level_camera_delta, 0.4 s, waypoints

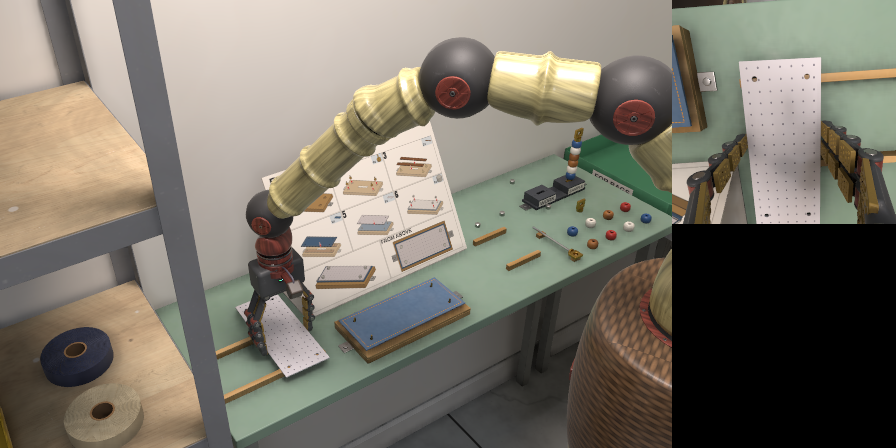R -137 948 1015, 1 100 0, -86 1 -50, 91. Base. Camera 975, -2 57 82, 100 4 0

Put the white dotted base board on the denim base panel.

R509469480500504501494 B500500500
